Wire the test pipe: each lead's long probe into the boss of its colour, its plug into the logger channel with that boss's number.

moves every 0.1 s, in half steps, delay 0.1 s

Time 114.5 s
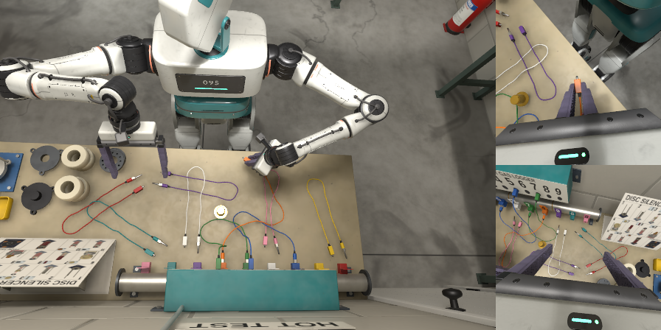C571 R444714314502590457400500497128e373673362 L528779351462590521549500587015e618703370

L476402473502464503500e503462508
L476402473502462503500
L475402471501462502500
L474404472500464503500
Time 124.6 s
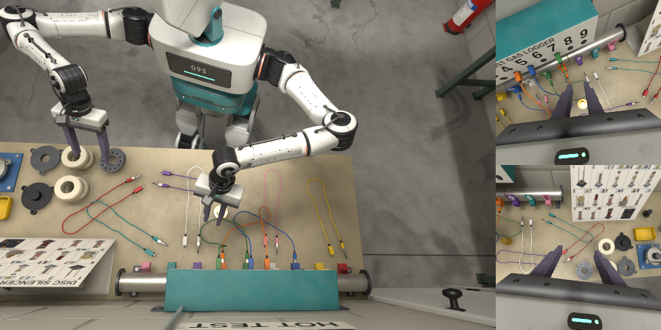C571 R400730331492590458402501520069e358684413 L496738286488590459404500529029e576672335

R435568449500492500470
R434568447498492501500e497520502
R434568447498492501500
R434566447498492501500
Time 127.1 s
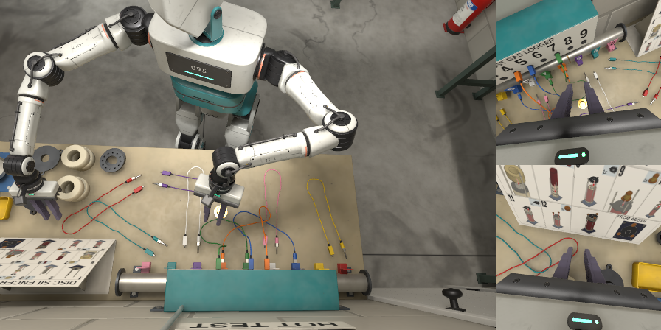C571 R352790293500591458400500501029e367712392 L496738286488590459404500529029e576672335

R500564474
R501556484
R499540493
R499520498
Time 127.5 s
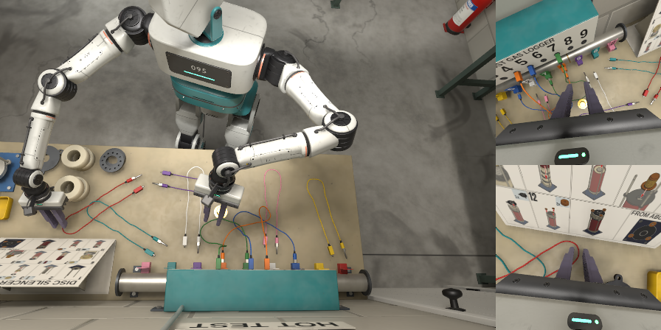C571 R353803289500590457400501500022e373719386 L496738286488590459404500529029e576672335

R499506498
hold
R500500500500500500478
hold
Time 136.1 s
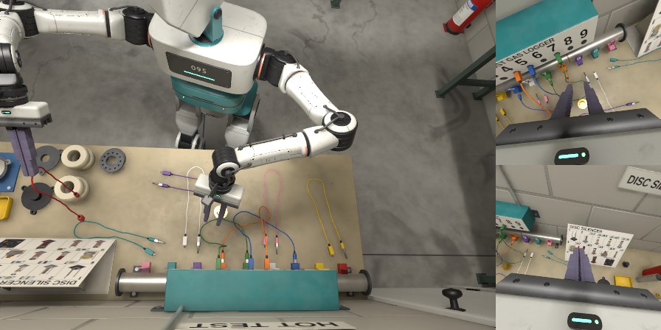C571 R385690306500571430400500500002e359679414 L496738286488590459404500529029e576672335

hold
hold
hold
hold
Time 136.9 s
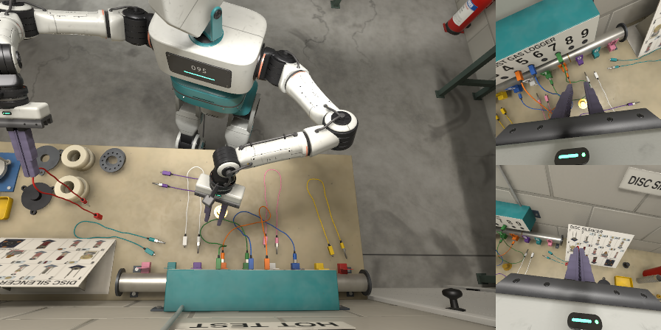C571 R387690304502571429400501498002e359679411 L499738286489590459404500526029e578672337

R503500498 L504500499 B500500537
R503500498 B500500528
hold
R497500502 L496500501
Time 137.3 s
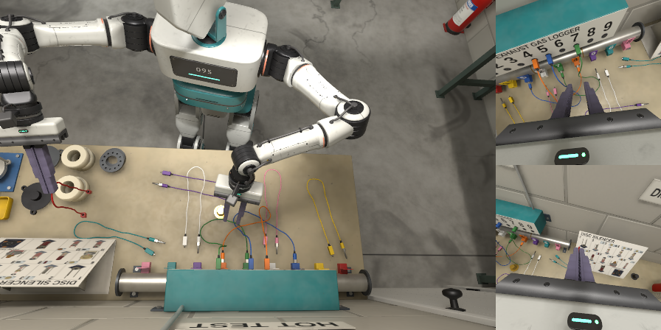C571 R399690295507571430401500490002e362679400 L511738287492590458402500519029e585672344

L496500501
hold
hold
hold
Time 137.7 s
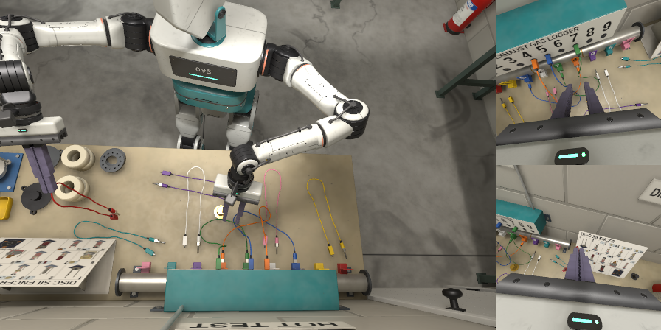C571 R398690296507571430400500490002e361679400 L510738287492590458402500519029e585672344

hold
hold
hold
hold
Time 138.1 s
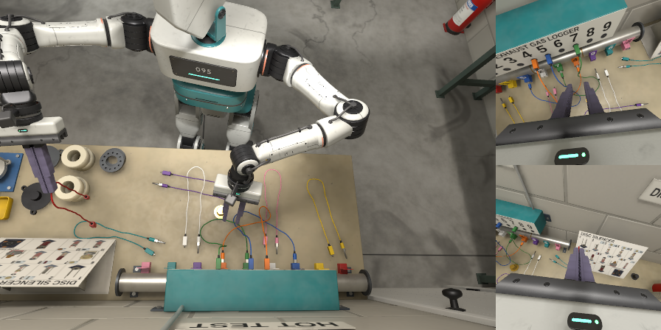C571 R398690296507571430400500490002e361679400 L510738287492590458402500519029e585672344

hold
hold
hold
R501500502
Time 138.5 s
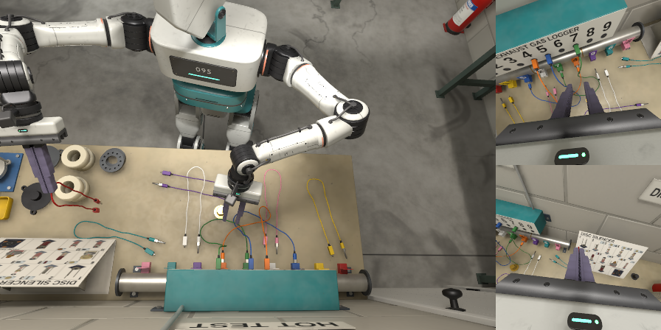C571 R398690296507571430400500490002e361679400 L510738287492590458402500519029e585672344

R505504509500498500500
R508510517503494500500
R514516527506492501500
R521522537508490501500
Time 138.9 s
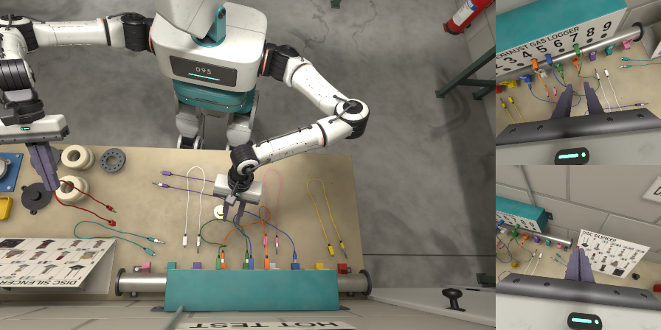C571 R400692300509572432401500487002e360680402 L510738287492590458402500519029e585672344

R525526542508488501500
R526528546508486501500
R527528548510484503500
R529528551510484503500
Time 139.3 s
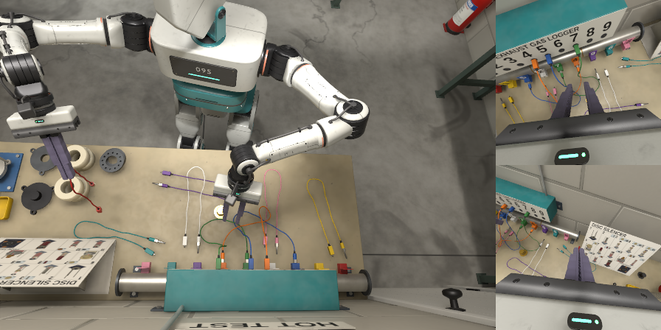C571 R405697308514576436402500478002e359682405 L510738287492590458402500519029e585672344

R529530551510484503500
R526530550510486503500
R523526543508488501500
R520522535507490502500e495500516
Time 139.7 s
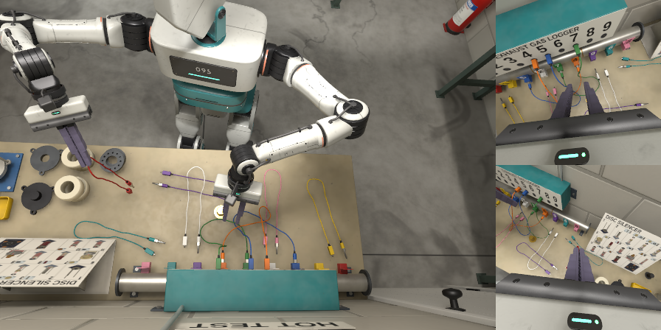C571 R411704319519580443405500467002e357684409 L510738287492590458402500519029e585672344

R516516528505492504500
R512512521504492502500
R507508515
R505506509502498499500
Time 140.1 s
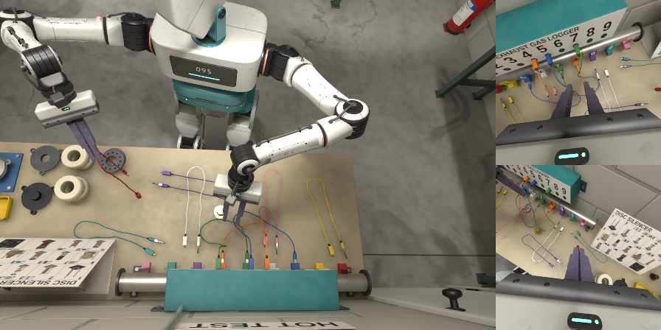C571 R415707325522582448408500461002e356685412 L510738287492590458402500519029e585672344

hold
hold
hold
hold
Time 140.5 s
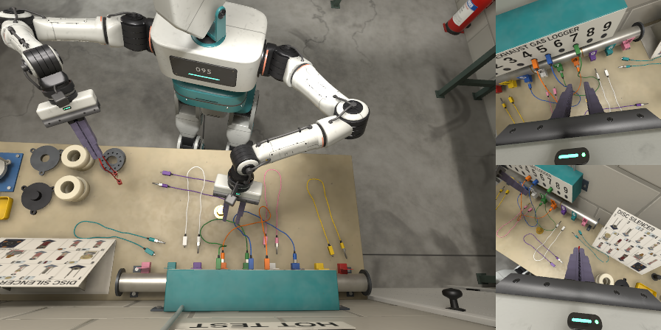C571 R415708325522582448408500461002e356685412 L510738287492590458402500519029e585672344

R497520500501500502500
R496540498502500503500
R492552496504500502500
R488554494504500502500
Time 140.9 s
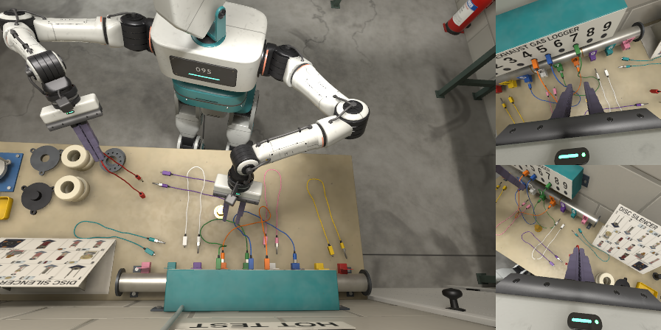C571 R414713325521583449408500461002e356686412 L510738287492590458402500519029e585672344

R485558494504500502500
R478560492504500502500
R469564486504500502500
R460566481504500502500
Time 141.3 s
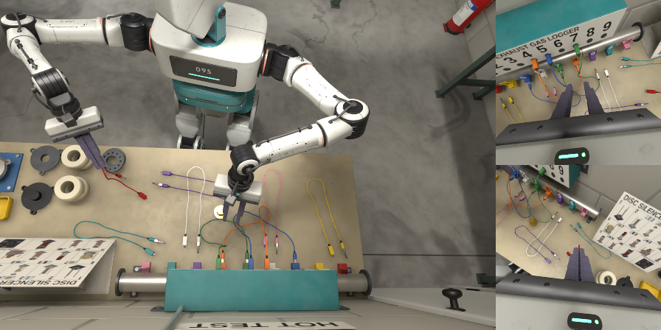C571 R410726324520585452408500461002e355690414 L510738287492590458402500519029e585672344

R450566478504500502500
R440564475504500502500
R435562472502500503500
R434564470502500503500e500508500
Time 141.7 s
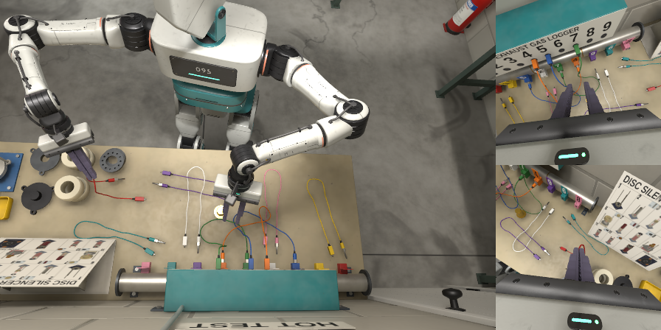C571 R397743318519587455408500460002e354696416 L510738287492590458402500519029e585672344

R434564470504500502500
R434562470505502504500
R435564472
R437564471502500503500
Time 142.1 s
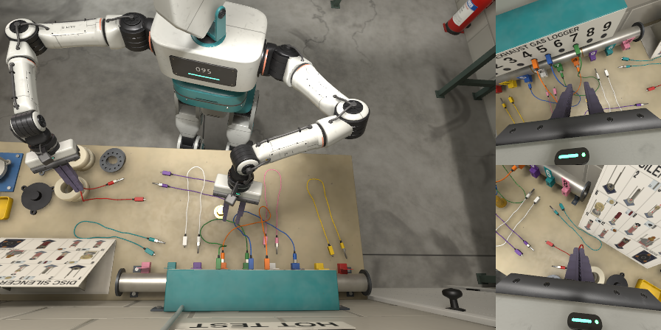C571 R384755312518589458408500461002e354697414 L510738287492590458402500519029e585672344

R438564472502500503500
R441564473502500503500
R442566474
R446566476501502502500
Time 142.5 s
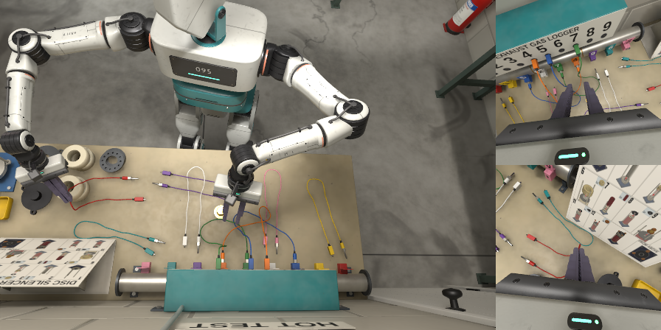C571 R370770307517590460408500460002e356701408 L510738287492590458402500519029e585672344

R450568478501502502500e511516469
R453568478
R453568478
R454568480
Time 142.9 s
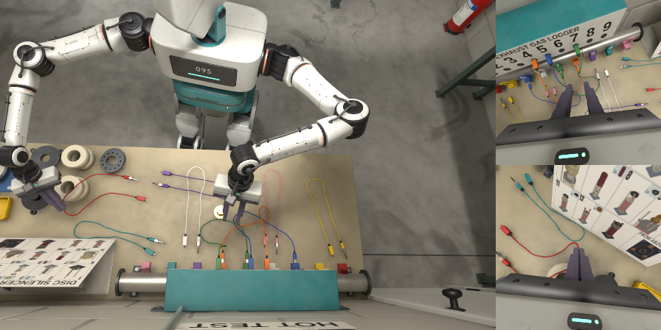C571 R358787301517591461408500461002e359707399 L510738287492590458402500519029e585672344

R457566480
R461560485
R470546488
R478532492
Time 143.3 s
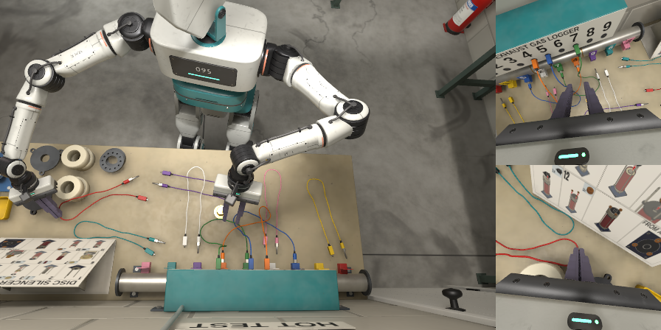C571 R350799298517591461408500461002e363714392 L510738287492590458402500519029e585672344

R488516494
hold
hold
hold
hold
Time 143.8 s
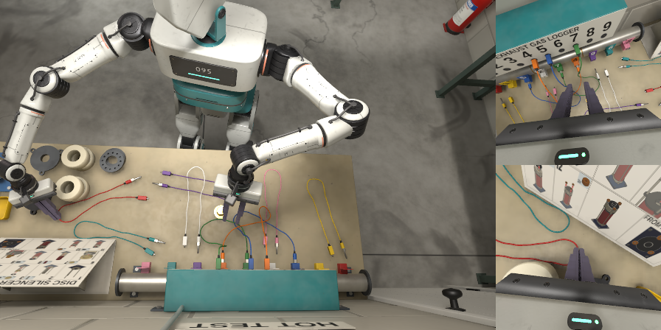C571 R348802297516590461408499461002e366717389 L510738287492590458402500519029e585672344

hold
R499498498
hold
hold
R500500500
hold
R500500500500500500527
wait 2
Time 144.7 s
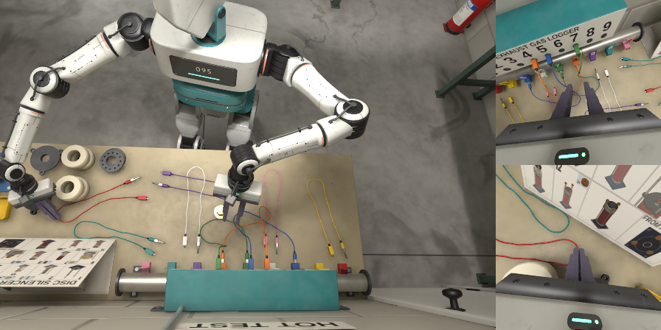C571 R348802297516590461408499461002e366717389 L510738287492590458402500519029e585672344

hold
hold
hold
R500496500
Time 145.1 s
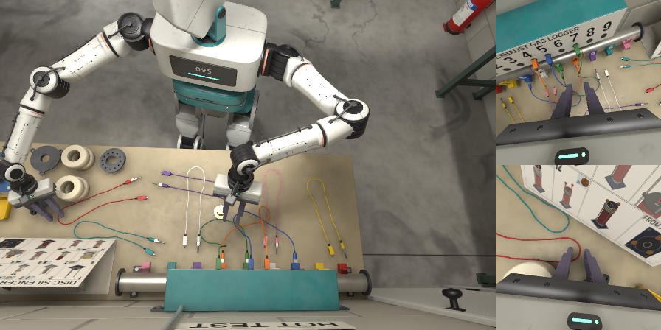C571 R348802297516590461408499461029e366717389 L510738287492590458402500519029e585672344

R500474500
R500450500
R502432503e481460518
R512424503
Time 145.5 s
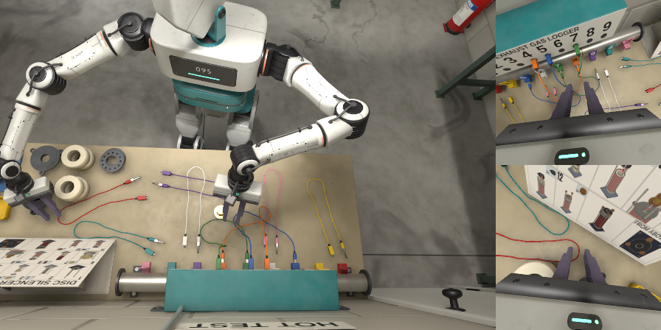C571 R348794297516590460408499461029e364714390 L510738287492590458402500519029e585672344

R529428508
R547438512
R566444517
R580446519
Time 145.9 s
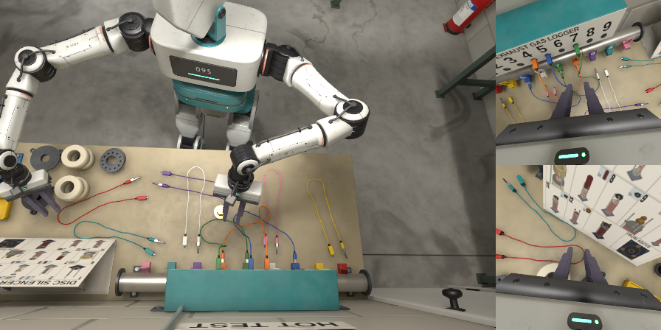C571 R356779299516590460408499461029e360706397 L510738287492590458402500519029e585672344

R587446521
R590444521e492472519 Le500500500
R590444521
R589446520
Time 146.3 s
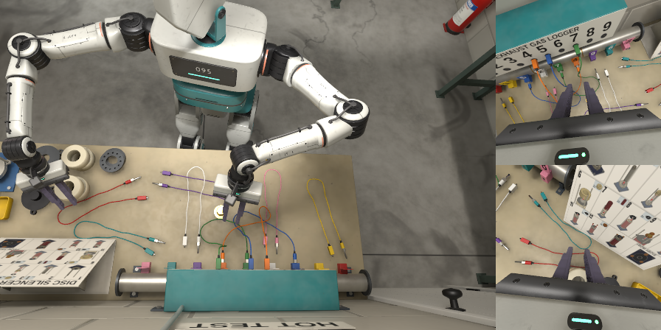C571 R377765304515590460408499461029e357699404 L510738287492590458402500519029e585672344

R578452518
R565460515
R550470512
R535480509
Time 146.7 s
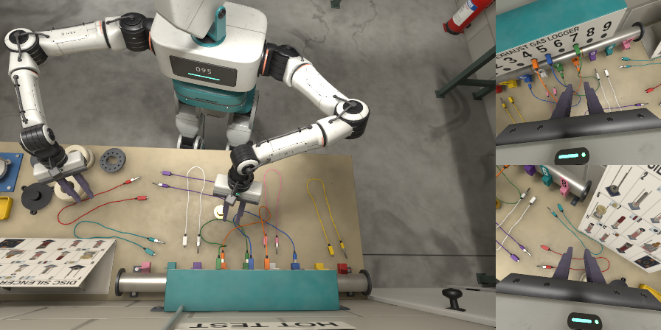C571 R392756307515591461408499461029e357696404 L510738287492590458402500519029e585672344

R518490504
R506496501
hold
hold
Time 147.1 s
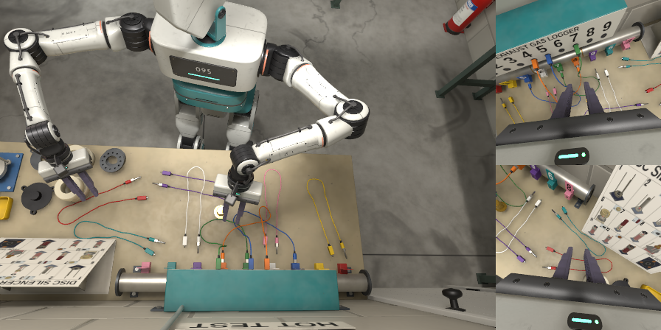C571 R394755307516591461408499461029e357696404 L510738287492590458402500519029e585672344

R500502500
hold
R500502500
R501502502
hold
R500502500
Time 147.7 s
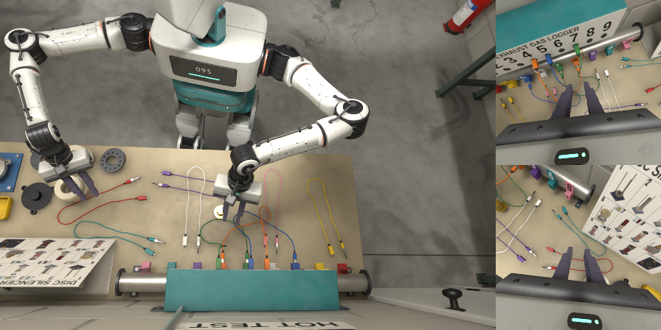C571 R394755308516591461408499461029e357696404 L510738287492590458402500519029e585672344

hold
hold
B496500496
B486500485
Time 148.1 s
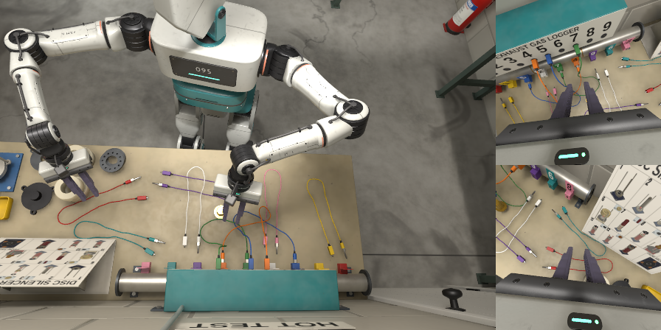C571 R394756308516591461408499461029e357696405 L510738287492591458402500519029e585672344

B471501469
R498496507 L496496505 B458502455
B448502445
R500498503 B443503440
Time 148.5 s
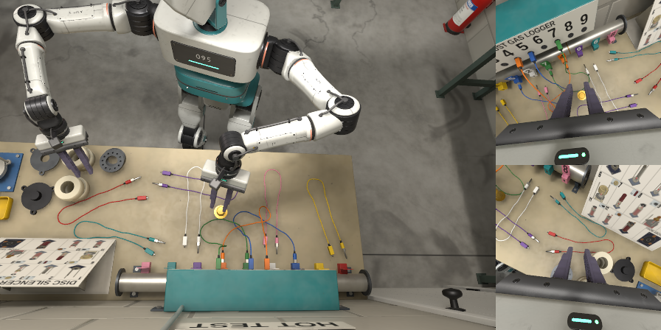C571 R383755338511591459404499473029e359696439 L495738303487591460405500532029e577672350

B443503440
B448503445
B457502454
B469501466
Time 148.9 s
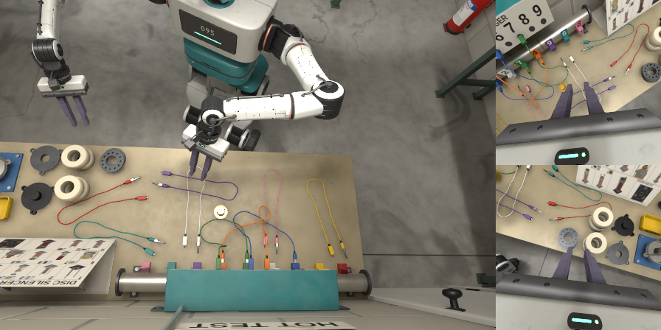C571 R375755381504590457401499490029e368696484 L480737327480590462412500547029e568672359

B484501482
R501502494 L502502496 B493500499
B489500516
B477499533
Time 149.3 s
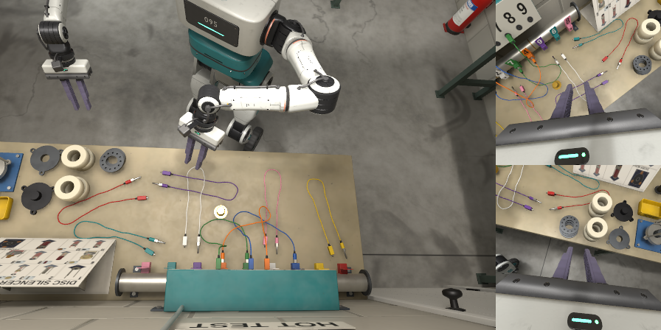C571 R376756388503591458400499492029e371696492 L479738331479590463413500549029e567672361

R504496502 L504496505 B464498548
L505496504 B455498558
B450498564
R502500499 B449497566
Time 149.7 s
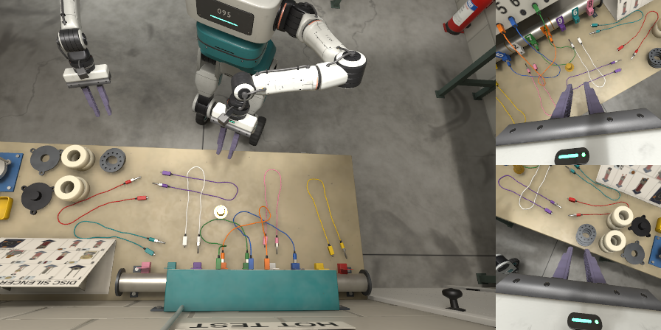C571 R401755383510591459403499474029e378696483 L513738346486590460405500533029e595672392

B451497563
R498500501 L498500501 B458497555
B467498542
L498502497 B479499527
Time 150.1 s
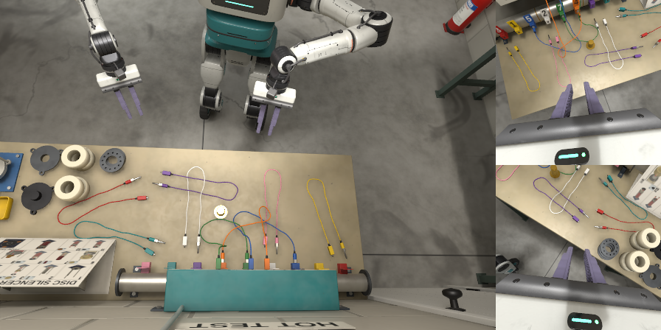C571 R424755384516591461408499460029e384696479 L540737365492590458402500518029e612672420

R496502498 B493500511
R496502498 L496502495 B506500504
B517500506
B526501512
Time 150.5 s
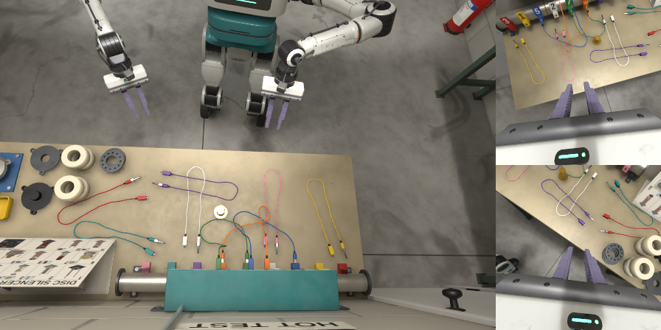C571 R428755380518590461410499456029e386696474 L545737366494590457401500513029e617672428

B535501518
B544501522
L502502499 B552501526
B558501529
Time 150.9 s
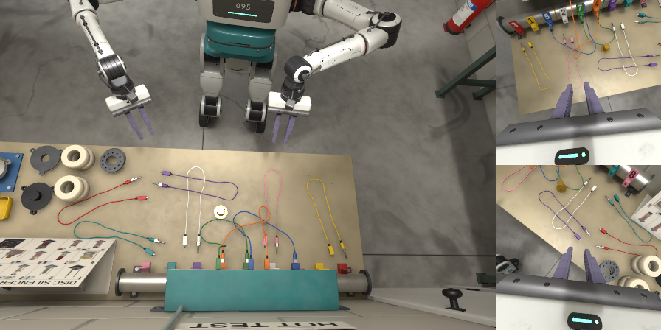C571 R434755360520590463413499451029e386696456 L552737353497590457400500508029e619672419

B562502531
R502500499 B565502532
B566502532
B564502532
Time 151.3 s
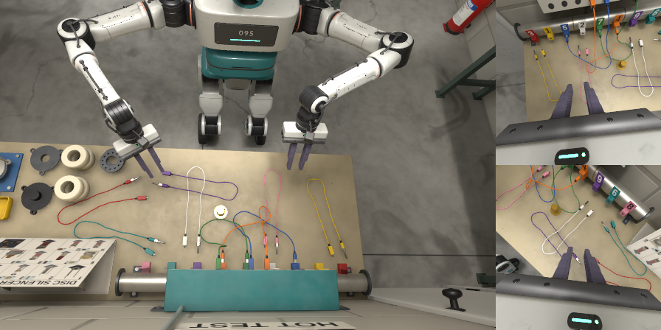C571 R447755324524591465418499443029e390696416 L565738328501590457400500498029e625672402

B561502531
B557502528
B552501525
B545501522
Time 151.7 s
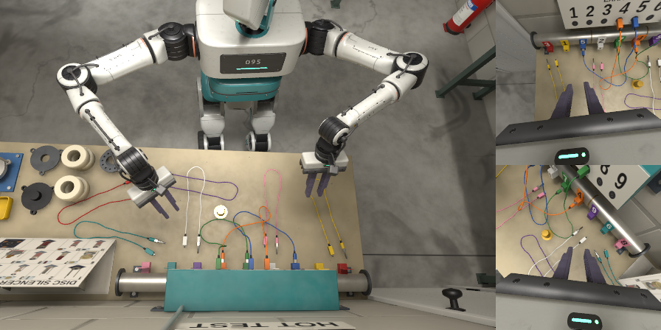C571 R464755289527591468424499435029e399696369 L581738304505590458401500488029e635672382

B536501518
R498498504 L498498501 B526500513
B515500508
L497498502
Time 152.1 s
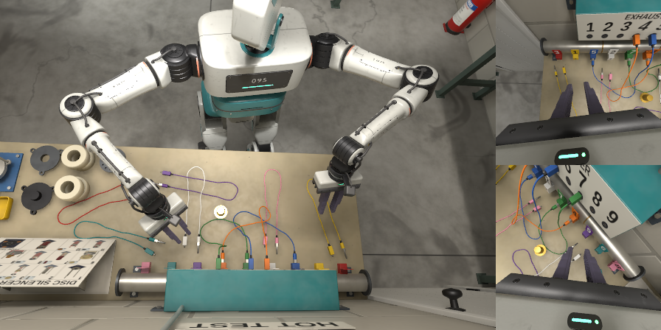C571 R472755275528591469427499432029e404696354 L588738295506591458401500484029e638672375

hold
hold
hold
hold
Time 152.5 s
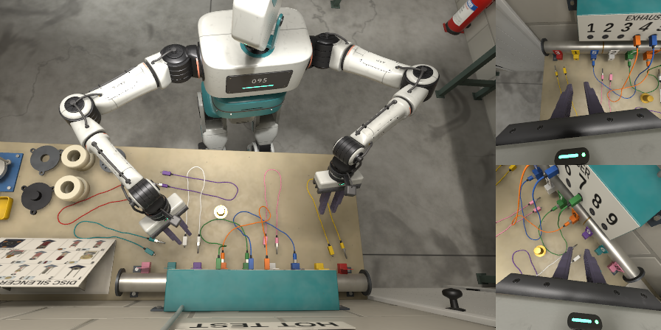C571 R472755275528591469427499432029e404696352 L588738295507590458401500484029e638672375

hold
R497502500
R484510499500494500500
R468520502500486500500
R448530502500476500500
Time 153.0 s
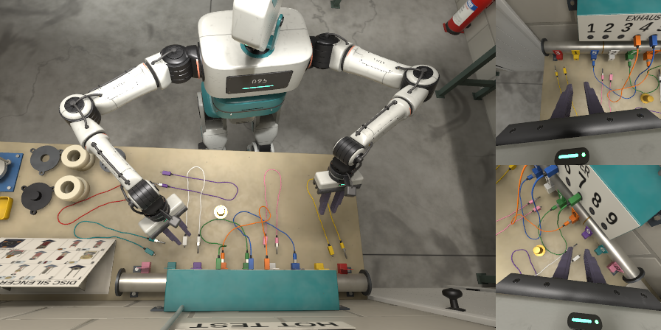C571 R471756275529591469428499430029e403696353 L588738295507590458401500484029e638672374

R434540503500468500500
R423548502500464500500
R418552503500464500500
R417552504500462500500
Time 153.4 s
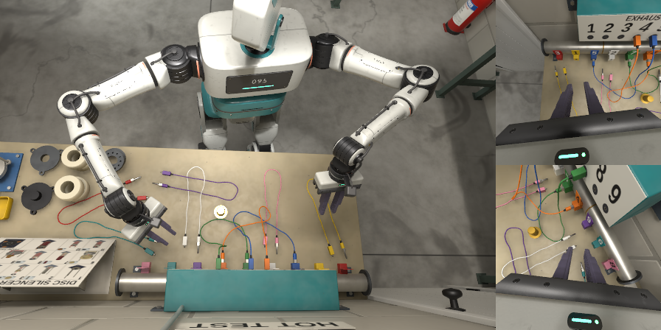C571 R457765275535591477445500416029e400700358 L588738295507590458401500484029e638672374

R417550504498462501500
R424548503500464503500
R436544502500468503500
R454544503500478500500e512508480
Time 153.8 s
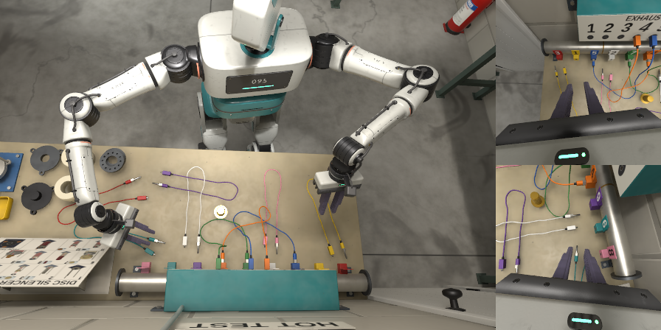C571 R439776277541590488471500404029e400704358 L588738295507590458401500484029e638672374

R471546502500488500500
R487538500498494501500
R497528500
R499516498
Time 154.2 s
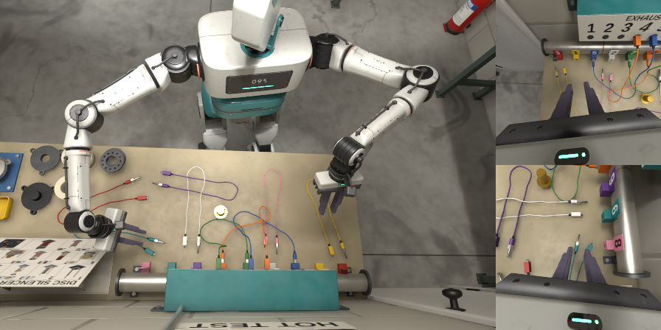C571 R432785277543590493482500402029e402706355 L588738295507590458401500484029e638672374

R500510500
R500506500
hold
hold
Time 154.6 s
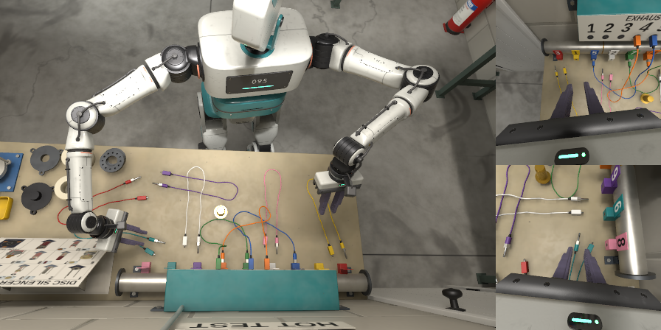C571 R432788277542590492482500402029e402707354 L588738295507590458401500484029e638672374

hold
hold
R500498500
R501498502
R501498502
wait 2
